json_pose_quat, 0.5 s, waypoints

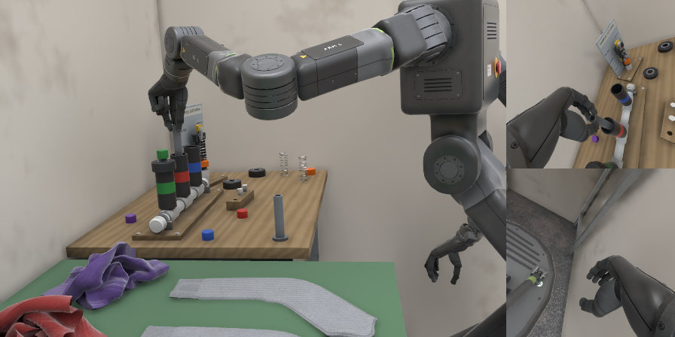R 59 -280 477, 0 0 -100, 100 0 0, 40, tips 15 20 124, 21 74 126, 4 75 125, -12 75 122, -28 77 109. L 562 305 1022, 4 -1 -100, -90 44 -4, 10, tips 16 -35 124, 24 -62 125, 6 -58 125, -10 -43 56, -22 -41 51. Base. Camera -281 1353 1180, 51 -84 -20, -86 -51 -6
{"right": {"position": [0.059, -0.280, 0.477], "rotation": [0.001, 0.707, 0.707, 0.002], "gripper": 0.040, "thumb": [0.015, 0.020, 0.124], "index": [0.021, 0.074, 0.126], "middle": [0.004, 0.075, 0.125], "ring": [-0.012, 0.075, 0.122], "little": [-0.028, 0.077, 0.109]}, "left": {"position": [0.562, 0.305, 1.022], "rotation": [0.015, -0.530, 0.848, -0.016], "gripper": 0.010, "thumb": [0.016, -0.035, 0.124], "index": [0.024, -0.062, 0.125], "middle": [0.006, -0.058, 0.125], "ring": [-0.010, -0.043, 0.056], "little": [-0.022, -0.041, 0.051]}, "base": [0.000, 0.000, 0.000]}

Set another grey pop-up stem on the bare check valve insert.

{"right": {"index": [0.021, 0.075, 0.126]}, "left": {"position": [0.562, 0.306, 0.967], "gripper": 0.000, "thumb": [0.016, -0.048, 0.119], "index": [0.023, -0.053, 0.123], "middle": [0.006, -0.051, 0.122], "ring": [-0.010, -0.044, 0.056], "little": [-0.021, -0.041, 0.051]}}
